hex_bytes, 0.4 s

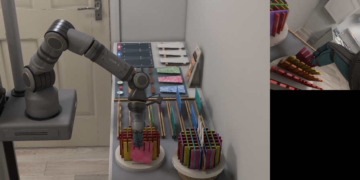R 11 894 1223, 2 100 -2, -13 -2 -99, 0, tips 13 34 104, 18 45 105, 4 44 103. Base. Camera 1811, 0 49 87, 100 0 0

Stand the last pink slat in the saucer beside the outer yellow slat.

7EC80080882C82774FFFA800800800800800800800800800800800800
